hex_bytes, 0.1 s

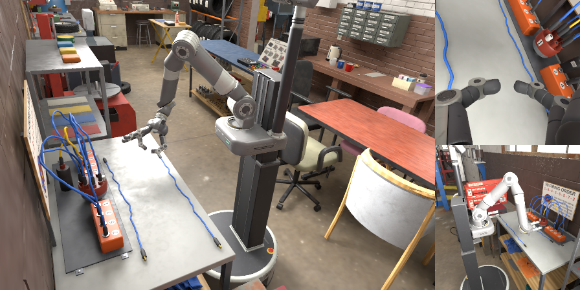R -286 789 1263, -21 60 -77, -90 -42 -8, 21, tips 0 -24 158, 30 125 157, 0 21 160, -30 125 157. Base. Camera 904, 4 50 87, 100 -7 0

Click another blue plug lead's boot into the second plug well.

78579C7A48C16F57E8DC8800800800800800800800800800800800800800800800
